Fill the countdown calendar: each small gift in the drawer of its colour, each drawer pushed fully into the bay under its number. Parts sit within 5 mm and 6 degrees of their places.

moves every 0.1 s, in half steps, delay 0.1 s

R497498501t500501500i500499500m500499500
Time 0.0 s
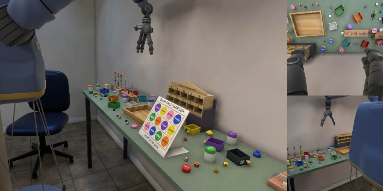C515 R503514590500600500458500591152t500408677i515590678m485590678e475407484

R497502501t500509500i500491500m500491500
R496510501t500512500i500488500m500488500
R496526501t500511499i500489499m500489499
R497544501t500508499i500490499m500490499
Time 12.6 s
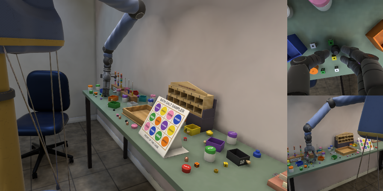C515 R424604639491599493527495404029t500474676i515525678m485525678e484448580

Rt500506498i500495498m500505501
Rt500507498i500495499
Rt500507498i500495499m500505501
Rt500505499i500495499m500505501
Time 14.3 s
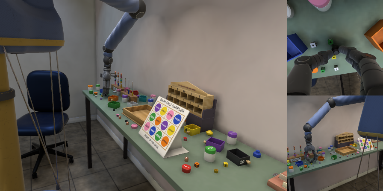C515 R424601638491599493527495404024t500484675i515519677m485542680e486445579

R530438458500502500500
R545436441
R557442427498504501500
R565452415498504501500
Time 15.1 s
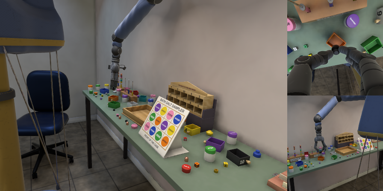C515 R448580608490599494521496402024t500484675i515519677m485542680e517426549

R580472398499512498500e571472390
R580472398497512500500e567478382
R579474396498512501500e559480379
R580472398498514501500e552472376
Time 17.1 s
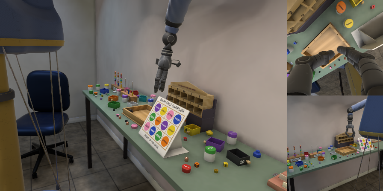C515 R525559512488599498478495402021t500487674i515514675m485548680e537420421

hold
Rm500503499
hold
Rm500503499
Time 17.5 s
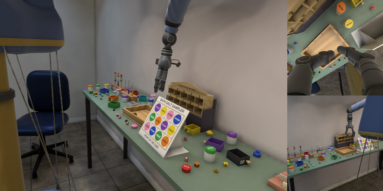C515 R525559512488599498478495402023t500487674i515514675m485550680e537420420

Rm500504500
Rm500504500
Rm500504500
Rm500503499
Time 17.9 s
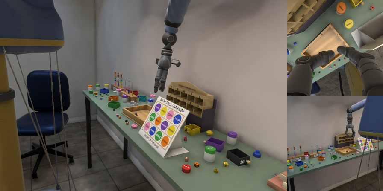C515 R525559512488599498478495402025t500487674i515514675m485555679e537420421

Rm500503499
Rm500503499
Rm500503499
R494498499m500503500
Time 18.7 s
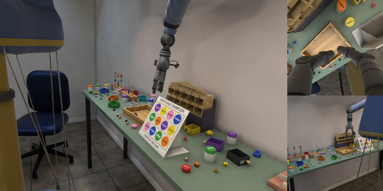C515 R521563513489599498475495403028t500487674i515514675m485560678e537423422

R458534508501538492500
R458532508501552489500
R458534508499564486500
R453536509498570484500
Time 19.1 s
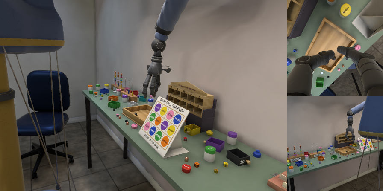C515 R513571515497600500442498418028t500487674i515514675m485560678e539427427

R455536511496572485500e520508573
R455536511494570487500
R458534511491566489500
R459534510490564490500
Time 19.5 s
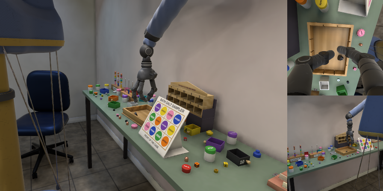C515 R504579517505600495410503457028t500487674i515514675m485560678e543429446

R466534509491554492500
R473536504492540493500e502544554
R481532502495524497500e501548520
R490526497e498536501
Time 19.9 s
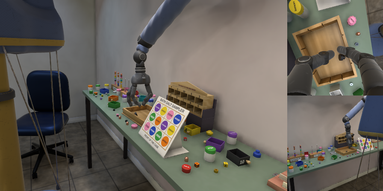C515 R499587518507599487401505486028t500487674i515514675m485560678e544437460

R496514501e499520493
Re499508493
hold
hold
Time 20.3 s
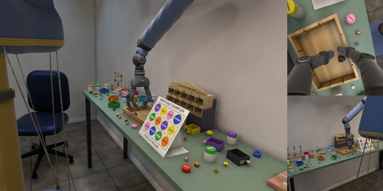C515 R498589519507599487401505487028t500487674i515514675m485560678e544440460

R502502509501502502500
R508508517e498514497
R513512523500502503500e498526491
R516514526500502503500
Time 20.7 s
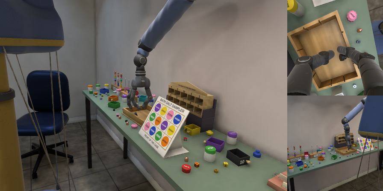C515 R500591522506599487401504488028t500487674i515514675m485560678e544442460

R511516520500502503500
R504518512500502503500
R498516504
R497514500
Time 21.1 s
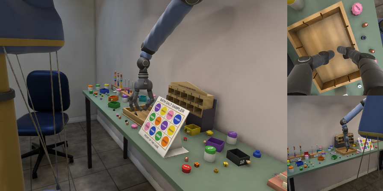C515 R502595525503599486401502489028t500487674i515514675m485560678e543445463

R497510500
R499508498
hold
hold
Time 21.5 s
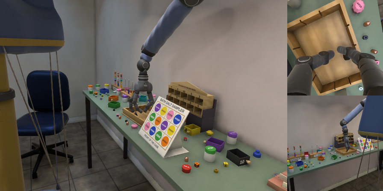C515 R502597525503599486401502489028t500487674i515514675m485560678e543446463

hold
R500498500
R506498501
R508496501
R508496501
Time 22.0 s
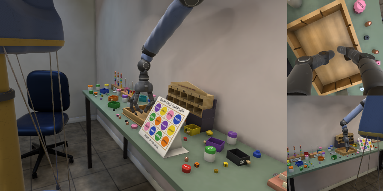C515 R504597525503599486401502489028t500487674i515514675m485560678e543446463

R507496502
R507494502
R510494503
R510496503
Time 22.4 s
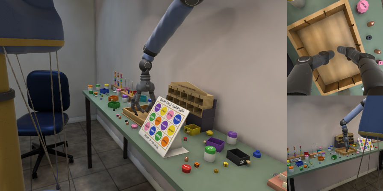C515 R506597525503599486401502489028t500487674i515514675m485560678e543445462

R510496503
R510496503
R508496501
R507498502
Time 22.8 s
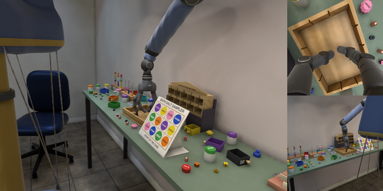C515 R508597526503599486401502489028t500487674i515514675m485561678e543445461

R507498502
R510498503
R510498503
R508498501m500498500
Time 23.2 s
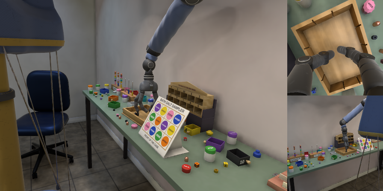C515 R511597526503599486401501489029t500487674i515514675m485562678e543445461

R508498501
R508496501
R508488501
R508482501
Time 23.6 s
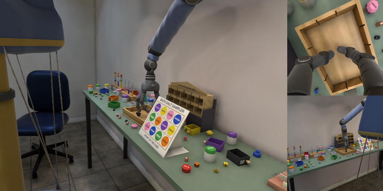C515 R513596527503599486401502489028t500487674i515514675m485561678e543444460

R507478502
R507478502e502484496
R503484500e500492497
R500492500e500498497
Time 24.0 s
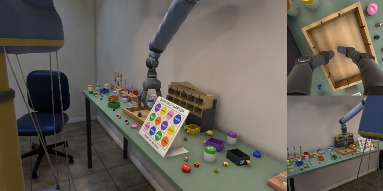C515 R515592527503599486401502489028t500487674i515514675m485561678e544442459

hold
hold
R491492502t500486503i500511503m500495500
R484488502m500488500
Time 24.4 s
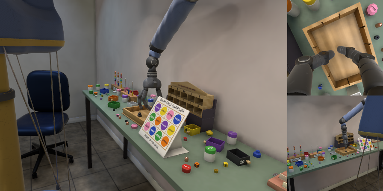C515 R514592527503599486401502489036t500480675i515519677m485558678e544442459

R474488506503506500500m500488500
R468490508504512502500m500488500
R465492507507524502500t500499500m500488500
R467494506512536503500m500488500
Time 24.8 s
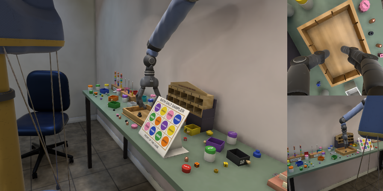C515 R509590529501599489400501499038t500474677i515525678m485544678e544442458

R467494506518548503500m500488500
R464494506521556501500m500488500e492506442
R465498505520554499500m500488500
R469502507517546499500t500504499i500497499m500499500
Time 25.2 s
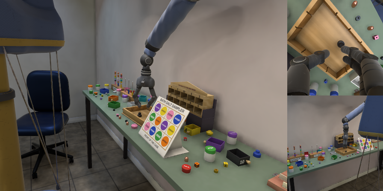C515 R501590531500600504408498540030t500474676i515525678m485528678e543444448

R478512505514538499500t500500501i500501500m500498500
R487518503513532497500t500499500i500501500m500497500
R492522499509520498500
R493520498504508499500
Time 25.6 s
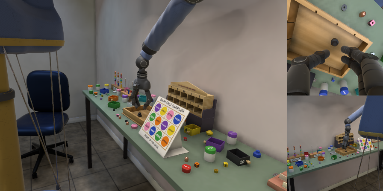C515 R499594531502599511417496556030t500474677i515525678m485526678e541447443

R496512498
hold
hold
hold
R495500494
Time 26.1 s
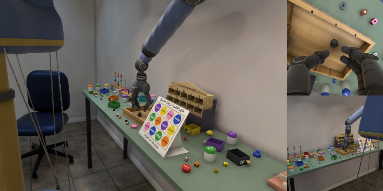C515 R499596531502599511418496557029t500473676i515525678m485525678e541448443

R494504489
R496506488
R495510491
R496514495e501500504
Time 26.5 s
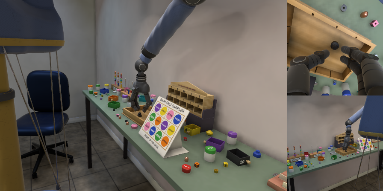C515 R499597529502599511418496557029t500473676i515525678m485525678e541449442

R497518500e502502509
R498516501e499508506
R497514500
R497506500
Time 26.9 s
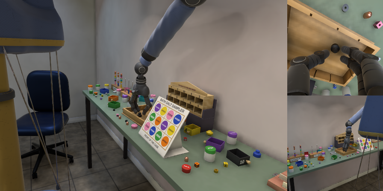C515 R499601529502599511418496557029t500473676i515525678m485525678e541450444

hold
hold
Rt500502501i500498501m500503500
Rt500506498i500495498m500505501
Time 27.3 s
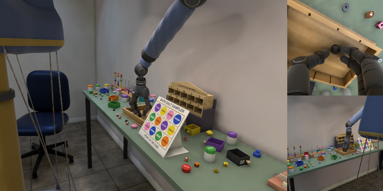C515 R499602529502599511418496557029t500474677i515525678m485526678e541450444

Rt500506498i500495499
R497498500t500506498i500495499m500505501
Rt500505499i500495498m500505501
Rt500504499i500495498m500505501
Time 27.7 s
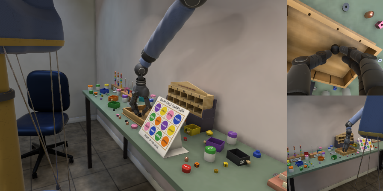C515 R499602529502599511418496557022t500481675i515518676m485533679e541450444

Rt500504499i500495498m500505501
Rm500505501
Rm500505500
Rm500504500
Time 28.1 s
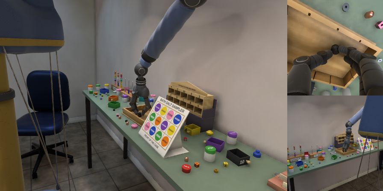C515 R499602529502599511418496557023t500482674i515518676m485538680e541450444

Rm500504500
Rm500504500
R497496500m500504500
R499490498
R502480499
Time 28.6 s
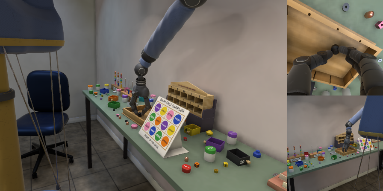C515 R499602529502599511418496557026t500482674i515518676m485543680e541450444

R509466495
R520454489
R541446478
R563440470
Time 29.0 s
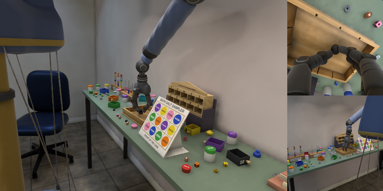C515 R504593527502599511418496557026t500482674i515518676m485544680e540445436

R583440459
R597442451e476462409
R602448439e471464406
R600452430
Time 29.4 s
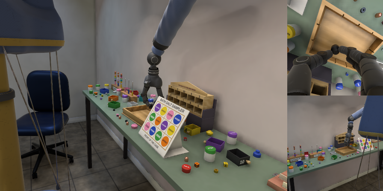C515 R521583518502599512418495557026t500482674i515518676m485544680e535437416

R596456421
R593458418499498498500
R591460415499486498500
R588460415500472500500
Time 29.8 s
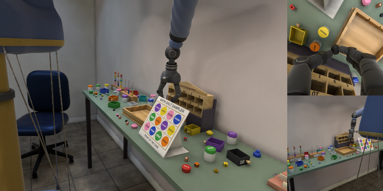C515 R545573499502599511415495553026t500482674i515518676m485544680e526434396

R584462413500460500500
R579466414499450498500
R578468415499444498500e473498463
R575470415500442497500e479502471
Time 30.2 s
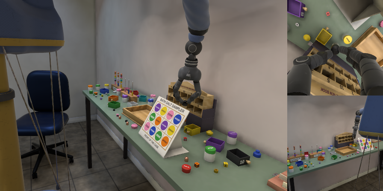C515 R560567483498599512404495526026t500482674i515518676m485544680e519433385

R575474412499440498500e485502481
R574480407499440498500
R572490407499442498500
R569500404499442498500
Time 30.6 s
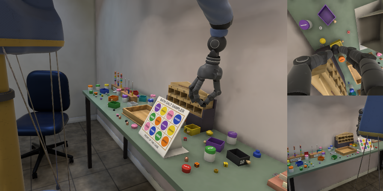C515 R579563460493599510403495478026t500482674i515518676m485544680e516432381

R563512406499442498500
R556528407499442498500
R544546411499444496500
R534562417499446496500
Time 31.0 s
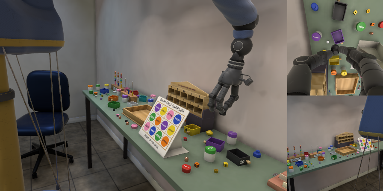C515 R592569440489599506421495439026t500482674i515518676m485544680e518432383

R522576421499450498500
R517584428499458498500
R513578439499472496500
R507564454499486496500
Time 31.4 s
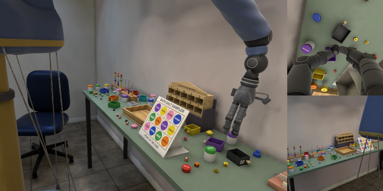C515 R596584426488599503441495419026t500482674i515518676m485544680e522434390

R502544470500494497500
R499526486
R498510494499500498500
hold
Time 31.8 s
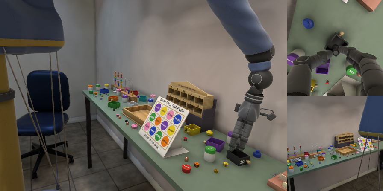C515 R597593420489599502445496417026t500482674i515518676m485544680e524436393

hold
hold
R497506500500494500500
R497514500500490500500
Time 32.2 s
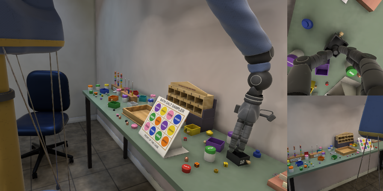C515 R597594421489599502446496416026t500482674i515518676m485544680e524436394

R497518500500492500500
R496516498
R496512498e516508526
R497508500
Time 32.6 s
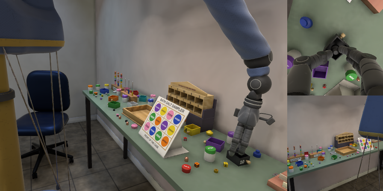C515 R597599420488599501449495414026t500482674i515518676m485544680e526438397

hold
hold
hold
hold
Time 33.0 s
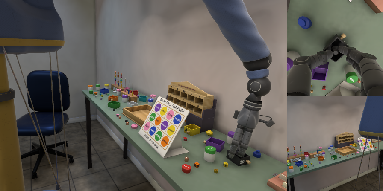C515 R597599421488599502449495414026t500482674i515518676m485544680e526438397

hold
Rt500495502i500504502m500489498
R497492500m500485498
R496482501m500485499
R496476498m500486500
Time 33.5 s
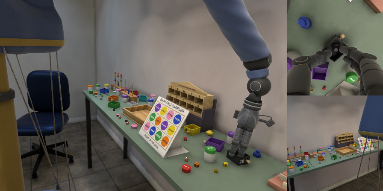C515 R597597421489599502449496414025t500478676i515521678m485529679e526437396

R498478497500502500500t500503499i500497499m500498499
R498484494500506500500t500511496i500491497m500495497
R501490494504518502500t500501500i500499500m500497499
R501494492505532503500t500503499i500497499m500492499
